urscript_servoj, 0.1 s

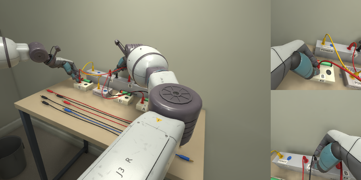R joints 131 15 -92 55 91 -44 58, 1044 102 124, 0 60 -80, 100 -5 -4, 9, tips 21 37 153, 23 79 155, 9 54 92. L joints 131 59 -98 89 82 -41 71, 923 313 57, 16 -59 -79, -92 -37 10, 0, tips 20 -46 153, 26 -70 156, 9 -56 79. Torso joints 287. Base. Camera 260 -314 483, 82 30 -48, 40 -91 11
servoj([2.2814, 0.2573, -1.6040, 0.9555, 1.5906, -0.7638, 1.0063]) # right
rq_move(235) # right
set_thumb([0.021, 0.037, 0.153]) # right
set_index([0.023, 0.079, 0.155]) # right
set_middle([0.009, 0.054, 0.092]) # right
servoj([2.2901, 1.0274, -1.7102, 1.5519, 1.4303, -0.7220, 1.2470]) # left
rq_move(255) # left
set_thumb([0.020, -0.046, 0.153]) # left
set_index([0.026, -0.070, 0.156]) # left
set_middle([0.009, -0.056, 0.079]) # left
set_torso([0.287])
set_base([0.000, 0.000, 0.0000])

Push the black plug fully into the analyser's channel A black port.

servoj([2.2792, 0.2536, -1.6040, 0.9503, 1.5895, -0.7622, 1.0048]) # right
set_middle([0.009, 0.054, 0.093]) # right
servoj([2.2881, 1.0239, -1.7111, 1.5497, 1.4277, -0.7190, 1.2495]) # left
set_thumb([0.026, -0.067, 0.146]) # left
set_index([0.028, -0.050, 0.148]) # left
set_base([0.000, 0.000, 0.0001])
